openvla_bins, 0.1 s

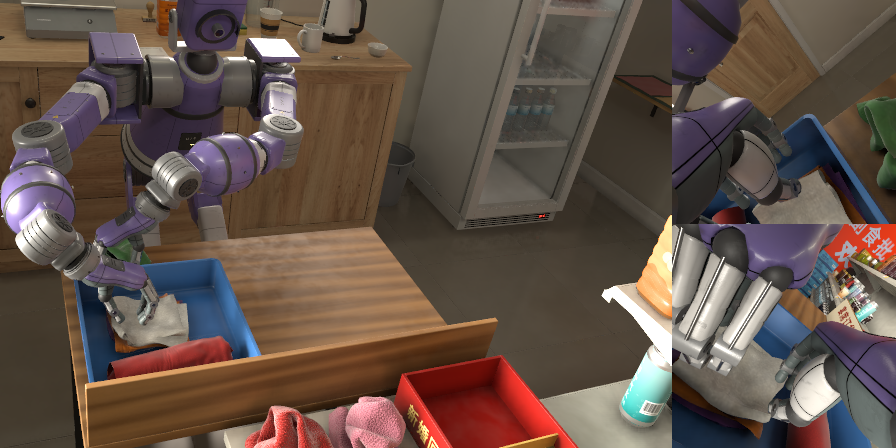R -371 162 1252, 1 86 50, 92 -20 33, 20, tips 15 29 124, 21 64 125, 4 64 125, -12 65 122. L -412 89 1313, -11 89 43, 91 -8 40, 29, tips 15 -25 124, 21 -69 125, 4 -68 126, -12 -69 122. Base. Camera 927, 16 -84 -52

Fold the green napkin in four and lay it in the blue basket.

133 120 124 128 128 128 54 128 128 128 128 128 128 128 128 128 128 128 128 128 128 128 128 128 128 76 128 128 128 128 128 128 128 128 128 128 128 128 128 128 128
